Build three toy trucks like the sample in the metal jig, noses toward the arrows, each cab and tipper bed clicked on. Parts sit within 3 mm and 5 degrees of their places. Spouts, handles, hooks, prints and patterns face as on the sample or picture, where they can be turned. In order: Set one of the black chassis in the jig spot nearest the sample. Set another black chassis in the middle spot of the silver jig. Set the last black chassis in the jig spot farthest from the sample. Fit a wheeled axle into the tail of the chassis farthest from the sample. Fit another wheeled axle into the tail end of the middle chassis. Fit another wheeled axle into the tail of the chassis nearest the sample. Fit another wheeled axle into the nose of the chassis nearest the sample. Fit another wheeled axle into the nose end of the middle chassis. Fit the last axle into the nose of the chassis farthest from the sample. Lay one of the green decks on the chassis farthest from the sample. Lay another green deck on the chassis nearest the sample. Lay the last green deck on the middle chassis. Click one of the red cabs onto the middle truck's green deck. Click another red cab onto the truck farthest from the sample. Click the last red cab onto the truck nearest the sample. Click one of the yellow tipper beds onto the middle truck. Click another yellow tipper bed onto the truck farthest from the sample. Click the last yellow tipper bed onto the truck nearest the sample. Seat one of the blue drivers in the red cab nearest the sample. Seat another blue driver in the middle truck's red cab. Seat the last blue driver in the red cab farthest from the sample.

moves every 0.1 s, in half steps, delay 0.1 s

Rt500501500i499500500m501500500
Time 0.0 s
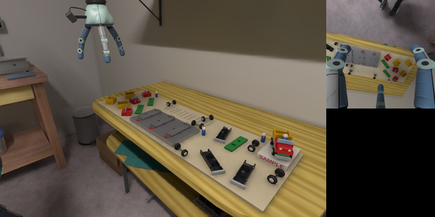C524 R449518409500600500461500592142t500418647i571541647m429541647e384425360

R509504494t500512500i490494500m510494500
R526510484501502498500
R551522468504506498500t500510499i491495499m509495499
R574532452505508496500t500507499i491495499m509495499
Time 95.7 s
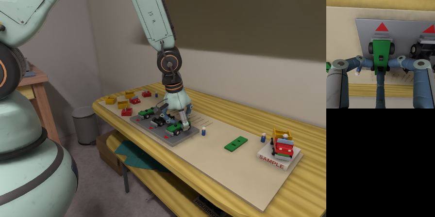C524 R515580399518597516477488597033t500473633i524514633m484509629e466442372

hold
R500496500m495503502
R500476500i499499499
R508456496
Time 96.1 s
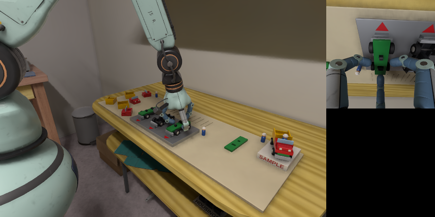C524 R515579399518597516477488597044t500470633i526516633m475514632e466442372

R549456481500502500500
R593468467500504500500
R621486457499506502500
R627496454499506502500
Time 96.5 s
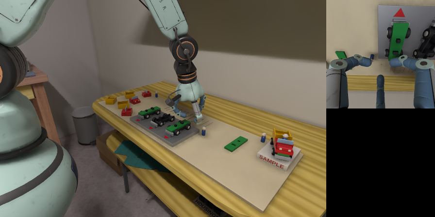C524 R528571394518597516479488597044t500470633i526515632m474515632e466440367

R626506453
R620512454498504499500
R600524461498506499500
R576534471
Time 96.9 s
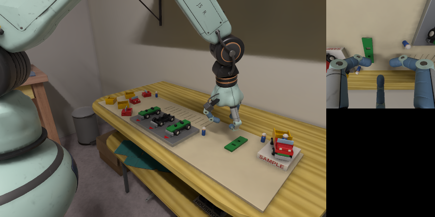C524 R554572384517597514482489598044t500470633i526515632m474515632e479451363

R542530486
R515520496
R500510500
hold
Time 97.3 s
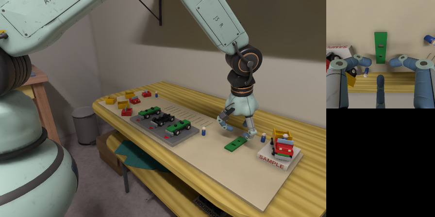C524 R562578381517597514483489598044t500470633i526515632m474515632e487459361

hold
hold
R500516500
R503534500
R503542500
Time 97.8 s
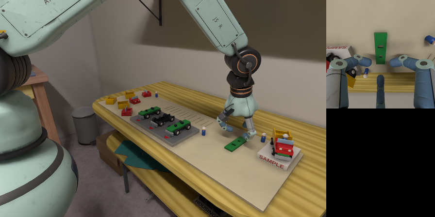C524 R562579381518597514483489598044t500470633i526515632m474515632e487460361

R500540500
R500532500
R500520500
hold
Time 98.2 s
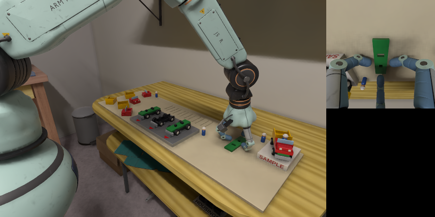C524 R562588381518597514483489598044t500470633i526515632m474515632e490465362

hold
Rt500507500i495497500m505497500
Rt500513500i490494500m510494500
Ri490494500m510494500
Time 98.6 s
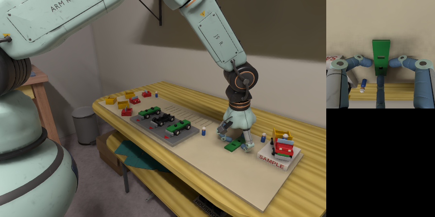C524 R562589381518597514483489598038t500473633i523514632m476513633e491466362

hold
Rt500499497i497497497m500500498
Rt500501496i495495495m501500497
Rt500503495i494493493m502499496
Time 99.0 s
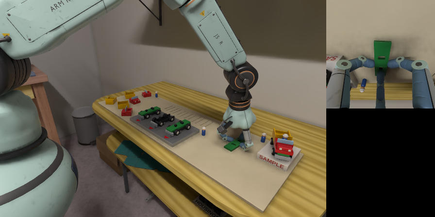C524 R562589381518597514483489598028t500477634i520513633m484509632e491466362

Ri495494496
R500498500t500508497i494493496m504498498
R499484502500502500500
R493468503500508500500i494492496m502499500
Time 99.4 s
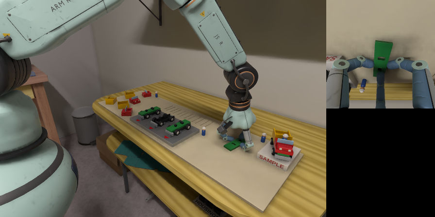C524 R562588381518597514484489598025t500476632i518514632m487508628e491466362

R481454509500524500500
R469448515502540501500
R460452521502552501500i495490495
R455462522500558500500
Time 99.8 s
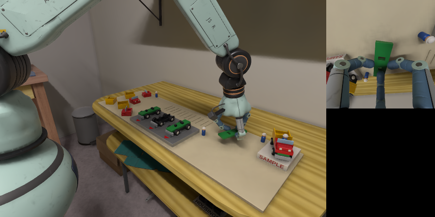C524 R558578383521597510506488599024t500477633i518514632m488507628e485458363

R451474524500562500500
R450480525500566503500
R450486525500568503500
R450490525500568500500
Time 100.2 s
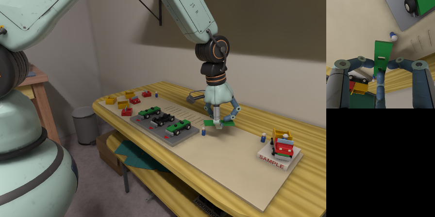C524 R547573388522597500550489586024t500477633i519514632m488507628e477450368

R451494524500568500500
R451496524502568501500i495489496
R451498524502568501500
R451500524500568500500
